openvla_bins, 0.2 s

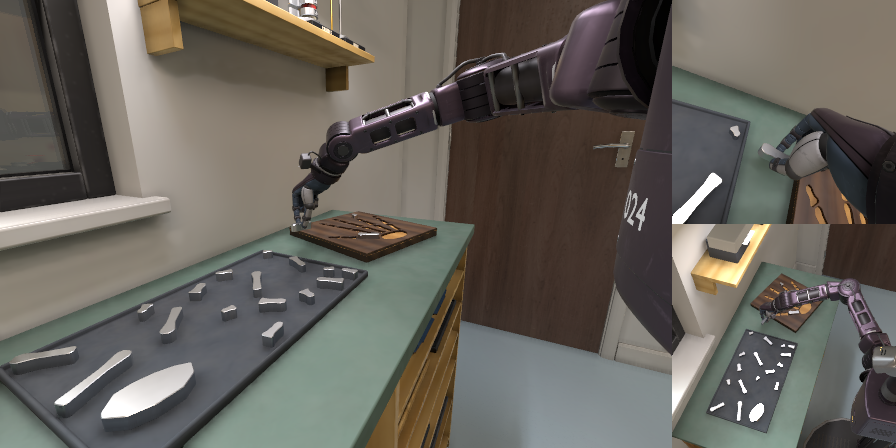R -77 -5 712, -12 98 15, -62 -19 76, 3, tips 13 27 105, 14 48 106, 5 37 59, -8 34 52, -17 34 47. Base. Camera 260, -2 -96 -26

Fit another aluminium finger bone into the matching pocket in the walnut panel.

142 122 151 129 179 140 0 128 128 128 128 128 128 128 128 128 128 128 128 128 128 128 128 128 128
